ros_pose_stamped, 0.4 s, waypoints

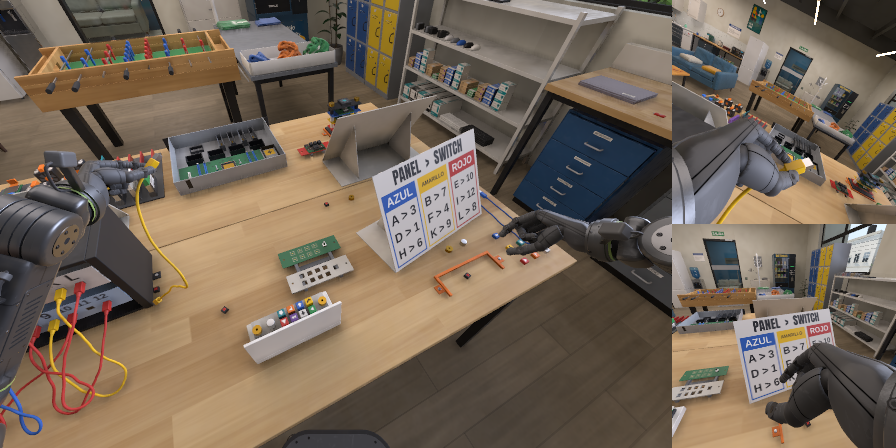R 442 -329 291, 6 64 -77, 100 -9 0, 17, tips 13 19 104, 13 60 105, 5 36 62, -8 34 56, -18 33 50. L 522 343 400, 78 -50 -38, -54 -84 1, 3, tips 13 -28 104, 13 -50 105, 6 -38 52, -9 -36 47, -18 -35 43. Base. Head 0 48. Camera 131 0 688, 67 0 -75, 0 -100 0
right_pose: {position: {x: 0.4416, y: -0.3291, z: 0.2906}, orientation: {x: -0.692, y: -0.635, z: -0.254, w: 0.230}}
right_gripper: {position: 0.0168}
right_thumb: {thumb_x: 0.0131, thumb_y: 0.0188, thumb_z: 0.1043}
right_index: {index_x: 0.0129, index_y: 0.0603, index_z: 0.1055}
right_middle: {middle_x: 0.0053, middle_y: 0.0362, middle_z: 0.0622}
right_ring: {ring_x: -0.0082, ring_y: 0.0336, ring_z: 0.0556}
right_little: {little_x: -0.0176, little_y: 0.0326, little_z: 0.0496}
left_pose: {position: {x: 0.5219, y: 0.3433, z: 0.4004}, orientation: {x: 0.797, y: -0.230, z: 0.536, w: 0.158}}
left_gripper: {position: 0.0032}
left_thumb: {thumb_x: 0.0134, thumb_y: -0.0282, thumb_z: 0.1040}
left_index: {index_x: 0.0132, index_y: -0.0498, index_z: 0.1050}
left_middle: {middle_x: 0.0057, middle_y: -0.0382, middle_z: 0.0524}
left_ring: {ring_x: -0.0086, ring_y: -0.0364, ring_z: 0.0468}
left_little: {little_x: -0.0182, little_y: -0.0349, little_z: 0.0428}
base: {forward: 0.0000, left: 0.0000, turn_left: 0.000}
head: {pan: -0.001, tilt: 0.839}

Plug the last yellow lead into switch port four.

right_pose: {position: {x: 0.4421, y: -0.3296, z: 0.2902}, orientation: {x: -0.692, y: -0.635, z: -0.254, w: 0.231}}
right_gripper: {position: 0.0170}
right_thumb: {thumb_x: 0.0132, thumb_y: 0.0186, thumb_z: 0.1044}
right_index: {index_x: 0.0129, index_y: 0.0604, index_z: 0.1055}
right_middle: {middle_x: 0.0053, middle_y: 0.0362, middle_z: 0.0623}
right_ring: {ring_x: -0.0083, ring_y: 0.0337, ring_z: 0.0551}
right_little: {little_x: -0.0174, little_y: 0.0326, little_z: 0.0495}
left_pose: {position: {x: 0.5352, y: 0.3236, z: 0.4009}, orientation: {x: 0.792, y: -0.245, z: 0.533, w: 0.167}}
left_gripper: {position: 0.0000}
left_thumb: {thumb_x: 0.0142, thumb_y: -0.0402, thumb_z: 0.1001}
left_index: {index_x: 0.0149, index_y: -0.0388, index_z: 0.1010}
left_middle: {middle_x: 0.0056, middle_y: -0.0382, middle_z: 0.0523}
left_ring: {ring_x: -0.0089, ring_y: -0.0358, ring_z: 0.0472}
left_little: {little_x: -0.0178, little_y: -0.0349, little_z: 0.0429}
base: {forward: -0.0013, left: 0.0013, turn_left: 0.028}
